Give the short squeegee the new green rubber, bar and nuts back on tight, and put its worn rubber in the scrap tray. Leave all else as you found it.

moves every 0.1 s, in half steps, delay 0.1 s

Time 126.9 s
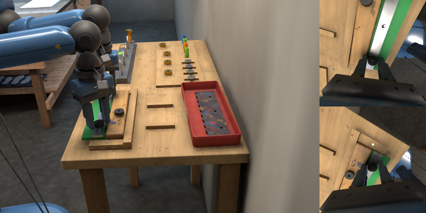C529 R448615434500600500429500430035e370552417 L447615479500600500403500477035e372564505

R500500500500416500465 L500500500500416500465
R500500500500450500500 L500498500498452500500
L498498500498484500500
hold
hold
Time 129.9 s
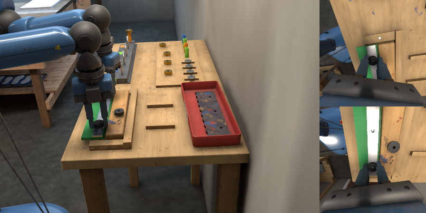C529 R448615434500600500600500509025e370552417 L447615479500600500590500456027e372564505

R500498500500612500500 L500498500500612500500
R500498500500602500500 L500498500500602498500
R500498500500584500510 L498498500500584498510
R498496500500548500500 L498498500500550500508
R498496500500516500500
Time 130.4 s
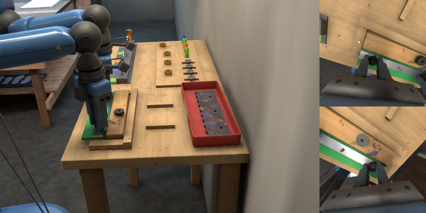C529 R448615434500600500562500422025e370552417 L448615479500600500513500401027e372564505

hold
L500500500
hold
hold
hold
hold
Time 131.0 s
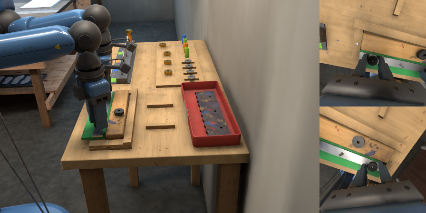C529 R448615434500600500556500417035e370552417 L448615479500600500506500400035e372564505

R500500500500464500500 L498500500500464500500
R500500500500426500500 L498500500500426500500
R500500500500404500500 L500498500500404500500
R500500500500392500500 L500498500500392500500
R500500502500388500500 L500500500500388500500
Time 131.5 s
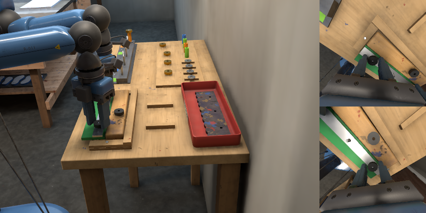C529 R448615434500600500593500462035e370552417 L447615479500600500560500420035e372564505

R500500502500386500500 L500500500500386500500
R500500500500384500500 L500500500500384500500
R500500500500386500500 L500500500500386500500
R500500500500386500500 L500500500500386500500
R500500500500384500500 L500500500500386500500
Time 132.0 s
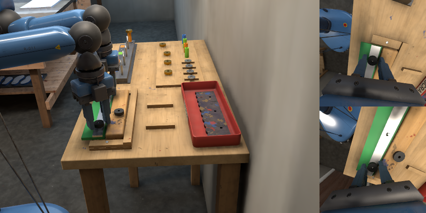C529 R448615434500600500576500565035e370552417 L448615479500600500598500517035e372564505

R500500500500386500500 L498500500500386500500
R500500500500386500500 L498498500500386500500
R500498500500384500500 L500498500500384500500
R500498500500386500500 L500500500500386500500
R500500500498386500500 L500500500500386500500
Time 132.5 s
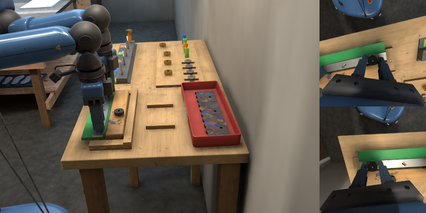C529 R448615434500600500475500597035e370552417 L447615479500600500529500596035e372564505

R498500500498386500500 L500500500500386500500
R498500500500386500500 L500500500500386498500
R500500500500386500500 L500500500500386498500
R500500500500384500500 L498500500498384500500
R500500500500384500500 L500500500498384500500
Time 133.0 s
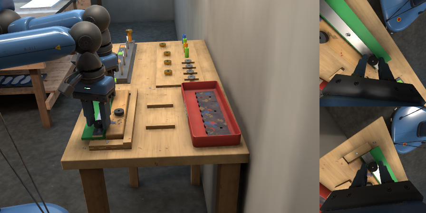C529 R448615434500600500402500522035e370552417 L447615479500600500428500569035e372564505

R500500500500386500500 L500500502500386500500
R500500500500386500500 L500498500500386500500
R500500500500386500500 L500498500500386500500
R500500500500388500500 L500500500500388500500
R500500500500398500500 L498500500500398500500
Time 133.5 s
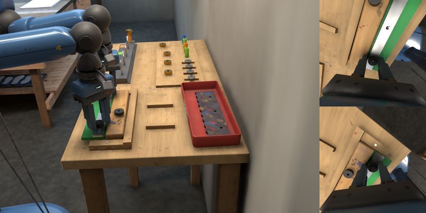C529 R449615434500600500436500423035e370552417 L448615479500600500406500467035e372564505

R500500500500416500465 L498500500500416498465
R500498500500452500500 L500500500500452498500
R500498500500484500500 L500500500500484500500
hold
hold
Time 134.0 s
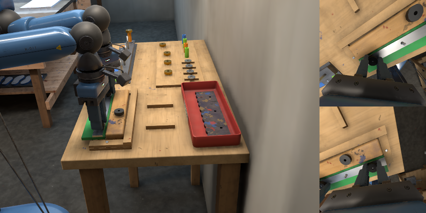C529 R449615434500600500482500402025e371552417 L447615479500600500434500425027e372564505

hold
R500500502500506498500 L500498500500506500500
R500500502500534498500 L500498500500534500500
R500500502500568500500 L500498500500568502500
R500500502500592500500 L500498500500592502500
R500500502500604498500 L500498500500604500500
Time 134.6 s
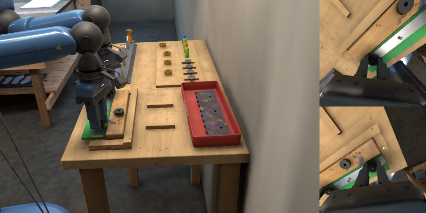C529 R449615434500600500457500410025e371552417 L447615479500600500416500445027e372564505

R500500502500610498500 L498498500500608500500
R500500502500612500500 L498498500500610502500
R500500502500612500500 L500498498502610502500
R500500502500612500500 L500498498502610500500
R500500502500612500500 L498498498500612500500
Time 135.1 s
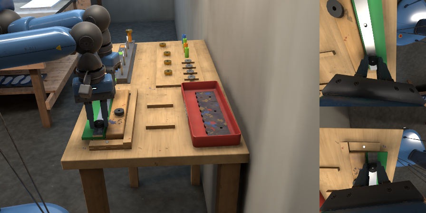C529 R448615434500600500400500490025e371552417 L448615479500600500410500543027e372564505

R500500502500612500500 L498498498500610502500
R502500502500612500500 L500498498500610502500
R502500502500612500500 L500498498502612502500
R502500502500612500500 L500498498502610500500
R502500500500610500500 L500498498500610500500
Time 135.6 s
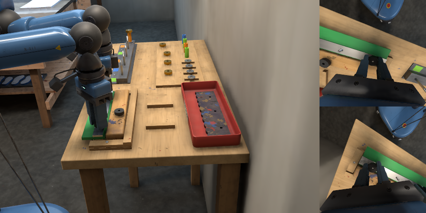C529 R448615434500600500443500582025e370552417 L447615479500600500494500600027e372564505

R502500500500610500500 L500498498502610500500
R502498500500610500500 L500498500502608500500
R502498500500600500500 L500498500500598500500
R502498500500586500500 L500498500500586500500
R502498500500574500500 L498498498500572500500
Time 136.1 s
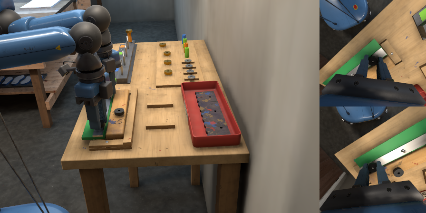C529 R448615434500600500539500592025e370552417 L448615479500600500581500558027e372564505

R502498498500564500500 L496498500502562500500
R502498498500560500500 L496498500500560500500
R502498500498554498500 L496498500500554500500
R502498500498536498500 L496498498500534500500
hold
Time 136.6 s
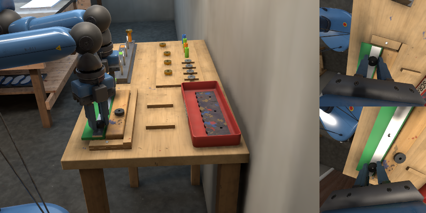C529 R448615434500600500583500556025e370552417 L448615479501600500600499503027e372564505

hold
R502498500500532500500 L494498499500518502500
R502498500500560498500 L494498499500536502500
R502498500500578498500 L496498500500540502500
R502498502500586498500 L496498500500538500500
